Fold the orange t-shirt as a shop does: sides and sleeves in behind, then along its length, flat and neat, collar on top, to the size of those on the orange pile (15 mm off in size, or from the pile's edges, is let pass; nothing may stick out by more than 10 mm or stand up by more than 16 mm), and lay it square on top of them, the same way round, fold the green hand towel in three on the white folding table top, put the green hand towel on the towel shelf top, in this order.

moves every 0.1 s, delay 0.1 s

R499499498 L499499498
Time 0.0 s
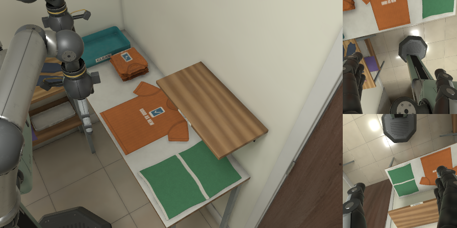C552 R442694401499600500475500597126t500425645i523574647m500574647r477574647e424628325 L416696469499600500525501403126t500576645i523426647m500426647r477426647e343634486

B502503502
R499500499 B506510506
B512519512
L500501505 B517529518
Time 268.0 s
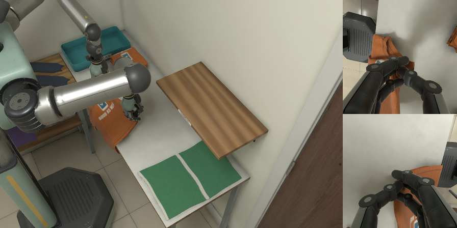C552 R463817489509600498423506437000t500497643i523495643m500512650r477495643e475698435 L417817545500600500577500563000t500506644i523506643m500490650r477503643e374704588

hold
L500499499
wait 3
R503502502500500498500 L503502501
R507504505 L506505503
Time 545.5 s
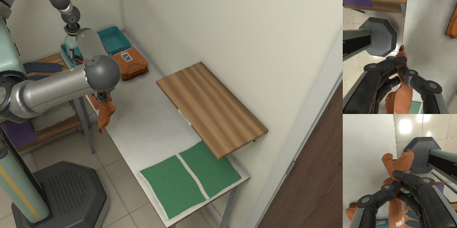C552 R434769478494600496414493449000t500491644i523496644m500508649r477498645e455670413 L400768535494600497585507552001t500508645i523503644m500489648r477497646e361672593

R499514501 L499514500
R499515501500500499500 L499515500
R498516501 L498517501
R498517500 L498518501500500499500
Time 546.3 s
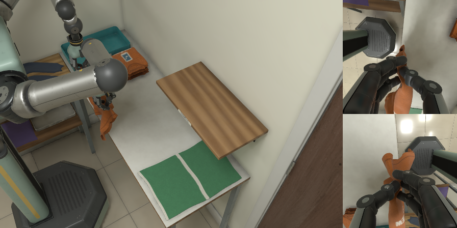C552 R434784479495600497414494449000t500491644i523496644m500508649r477498645e459678418 L399783536495600497586506552001t500508645i523503644m500489649r477497646e365680594

R503517503501500499500 L503517503
R506517505501500498500 L505518506501500499500
R509517508 L509518508501500498500
R512517509501500498500 L512517509501500498500
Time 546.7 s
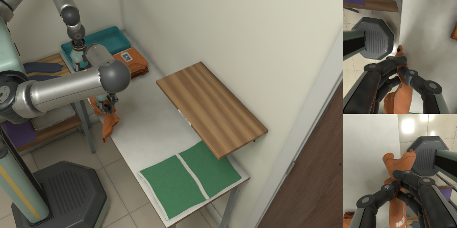C552 R436792481497600497414496449000t500491644i523496644m500508649r477498645e461682422 L401791538496600498586504551001t500508645i523503644m500489648r477497646e368685594

R514516510 L514516511
R516516512500500498500 L516517512501500498500
R518517512500500498500 L517517513
R518517512501500498500 L518517513501500498500
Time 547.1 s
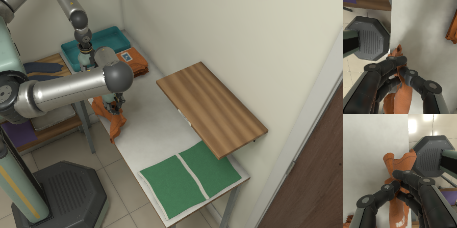C552 R443799486499600497414498449000t500491644i523496644m500508649r477498645e462687427 L408798543498600499586502551001t500508645i523503644m500489648r477497646e370690595

R517517511 L517517512
R516517510 L516518510501500499500e509509496
R515518509500500499500 L515518509
R515518509e500511513 L515517509r500505498
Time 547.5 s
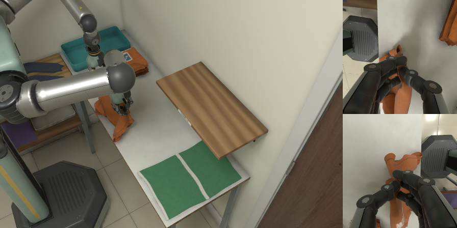C552 R451807491500600498414499449000t500491644i523496644m500508649r477498645e463693431 L416807548499600500586501551001t500508645i523503644m500489648r477497646e373695594

R515517509500500499500e499510514 L514518510
R515516509 L514517510
R515517509500500499500 L514517509
R515517509 L515517509
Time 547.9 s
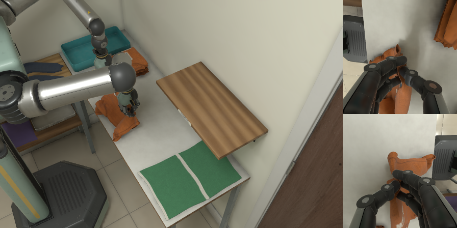C552 R458816495501600497414500449000t500491644i523496644m500508649r477498645e463698436 L423815552499600500586501551002t500508645i523503644m500489649r477497646e377700592

R514517509 L514517509
R514516509 L514516509
R514516508500500499500 L513516508
R513515507 L513515508
